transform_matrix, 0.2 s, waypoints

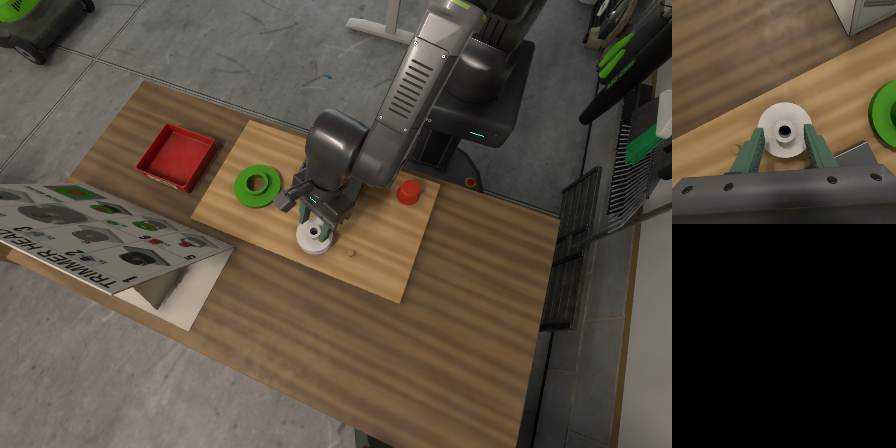R 559 -204 76, 30 -13 -94, -39 -92 0, 46. Camera 736 -64 676, -31 -16 -94, -37 93 -3
matrix: 0.871 -0.386 0.303 0.559 -0.364 -0.923 -0.127 -0.204 0.329 0.000 -0.944 0.076; gripper: 0.046

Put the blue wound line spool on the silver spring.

matrix: 0.871 -0.386 0.303 0.560 -0.365 -0.922 -0.127 -0.205 0.329 0.000 -0.944 0.069
